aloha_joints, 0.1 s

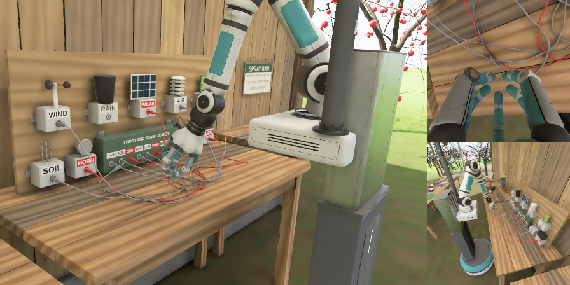R joints -42 25 141 38 -14 163, 407 260 128, 42 17 -89, -84 -30 -45, 30, tips 0 -23 146, 22 -7 146, 14 19 146, -14 18 146, -23 -7 146. Torso joints 766. Base. Camera -370 1099 514, 58 -78 -25, -79 -60 6
[-0.728, 0.439, 2.453, 0.662, -0.247, 2.838, 0.19, 0.000, -0.023, 0.146, 0.022, -0.007, 0.146, 0.014, 0.019, 0.146, -0.014, 0.018, 0.146, -0.023, -0.007, 0.146, 0.766, 0.000, 0.000, 0.000]

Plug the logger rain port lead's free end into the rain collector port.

[-0.734, 0.499, 2.421, 0.685, -0.230, 2.812, 0.19, 0.000, -0.023, 0.146, 0.022, -0.007, 0.147, 0.014, 0.019, 0.146, -0.014, 0.018, 0.146, -0.022, -0.008, 0.146, 0.766, 0.000, 0.000, 0.000]
